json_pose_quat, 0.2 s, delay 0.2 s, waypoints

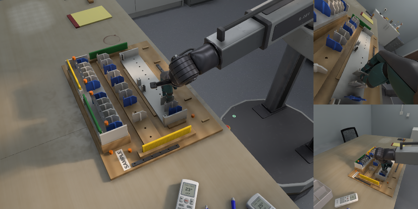R 650 -67 72, 1 1 -100, -23 -97 -1, 2, tips 15 38 122, 23 53 121, 7 57 122, -8 28 64, -17 30 57. Base. Camera 1000 550 774, -31 -62 -73, -89 46 -1
{"arm": {"position": [0.650, -0.067, 0.072], "rotation": [0.006, -0.993, 0.117, -0.003], "gripper": 0.002, "thumb": [0.015, 0.038, 0.122], "index": [0.023, 0.053, 0.121], "middle": [0.007, 0.057, 0.122], "ring": [-0.008, 0.028, 0.064], "little": [-0.017, 0.030, 0.057]}, "base": [0.000, 0.000, 0.000]}

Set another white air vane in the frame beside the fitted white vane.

{"arm": {"position": [0.650, -0.069, 0.066], "rotation": [0.010, -0.993, 0.113, -0.002], "gripper": 0.000, "thumb": [0.016, 0.045, 0.119], "index": [0.023, 0.051, 0.120], "middle": [0.006, 0.053, 0.120], "ring": [-0.008, 0.029, 0.064], "little": [-0.016, 0.031, 0.058]}}
